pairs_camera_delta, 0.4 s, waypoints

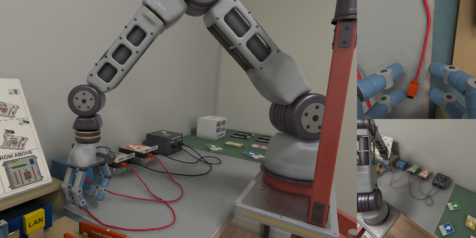R -233 202 623, -5 99 15, -48 10 -87, 30, tips 18 -23 146, 18 23 147, -18 23 147, -18 -23 147. Base. Camera 346, 6 -99 -15

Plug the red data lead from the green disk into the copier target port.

position x=-2 y=+6 z=+3 rotation rx=-0.1 ry=+1.5 rz=+0.3 grip=-1 thumb thumb_x=+0 thumb_y=+0 thumb_z=+0 index index_x=+0 index_y=+0 index_z=+0 middle middle_x=+0 middle_y=-2 middle_z=+0 ring ring_x=+0 ring_y=+0 ring_z=+0 | base forward=+0 left=-1 turn_left=+0.0
